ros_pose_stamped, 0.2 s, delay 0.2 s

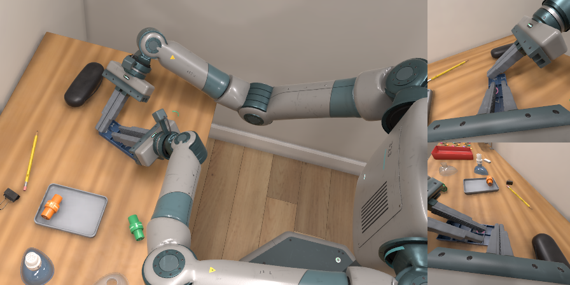R 770 -157 22, 31 68 -67, 91 -41 0, 1. L 718 -152 19, 75 -34 -57, -41 -91 0, 17. Camera 490 548 1160, -1 -55 -84, -97 -20 15
right_pose: {position: {x: 0.7698, y: -0.1572, z: 0.0223}, orientation: {x: -0.768, y: -0.493, z: -0.343, w: 0.223}}
right_gripper: {position: 0.0007}
left_pose: {position: {x: 0.7181, y: -0.1522, z: 0.0194}, orientation: {x: 0.867, y: -0.187, z: 0.451, w: 0.097}}
left_gripper: {position: 0.0169}

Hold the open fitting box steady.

right_pose: {position: {x: 0.7698, y: -0.1565, z: 0.0201}, orientation: {x: -0.769, y: -0.493, z: -0.342, w: 0.222}}
right_gripper: {position: 0.0041}
left_pose: {position: {x: 0.7189, y: -0.1525, z: 0.0280}, orientation: {x: 0.867, y: -0.188, z: 0.450, w: 0.099}}
left_gripper: {position: 0.0166}
